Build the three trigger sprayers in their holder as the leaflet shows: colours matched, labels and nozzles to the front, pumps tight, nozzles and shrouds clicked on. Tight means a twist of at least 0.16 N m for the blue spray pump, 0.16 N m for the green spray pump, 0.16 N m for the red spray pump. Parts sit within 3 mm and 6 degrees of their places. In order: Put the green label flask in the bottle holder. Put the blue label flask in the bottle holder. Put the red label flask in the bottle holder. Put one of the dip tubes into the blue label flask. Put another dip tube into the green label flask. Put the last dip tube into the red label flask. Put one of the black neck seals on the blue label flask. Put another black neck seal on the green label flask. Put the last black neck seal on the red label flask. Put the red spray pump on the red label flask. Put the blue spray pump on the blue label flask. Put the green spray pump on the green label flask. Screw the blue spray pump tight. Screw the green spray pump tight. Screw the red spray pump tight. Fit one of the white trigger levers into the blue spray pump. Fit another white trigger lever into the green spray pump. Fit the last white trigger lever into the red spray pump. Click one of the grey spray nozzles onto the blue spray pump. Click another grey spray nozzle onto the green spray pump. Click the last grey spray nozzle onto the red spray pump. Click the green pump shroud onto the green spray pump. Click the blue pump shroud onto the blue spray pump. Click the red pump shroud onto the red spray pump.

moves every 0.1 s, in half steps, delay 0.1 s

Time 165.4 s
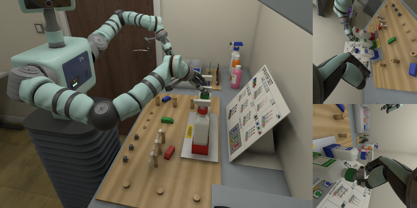C532 R547599438568572486524495597014t512525605i520550606m506551606e459586377 L518594520532594512464500593000t518463569i515460605m505463562e444549587

Rt500498500i500502500m500502500
Rt500498500i500503500m500503500
Rt500495499i500508499m500506499
Rt501494499i500511499m500508499
Ri500507500m500506500
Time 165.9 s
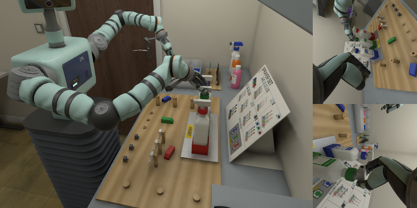C532 R547599438568572486524495597022t512521605i520556605m506556605e459586377 L518594520532594512464500593000t518463568i515460604m505463562e444549587

Rt501498500i500503500
R496496498 L499496496
R490490498 L505494485496496501500
R483482500500502500500 L514492468491490503500
R472468494501506504500 L526486443487484504500
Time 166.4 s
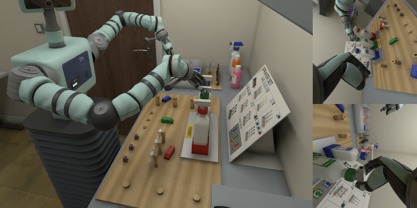C532 R546598438568572486525495597030t513518604i520561605m506560605e458586376 L519594518531595511462502592000t518463568i515460604m505463562e445550587

R458458482501510507500 L537482420483478505500
R446454463504514510500 L545476405479474507500
R435456443504518513500e476478448 L547474395477472505500
R427466426502520514500e465482437 L547476392476472501500
R424480415504518513500 L547480392475472499500
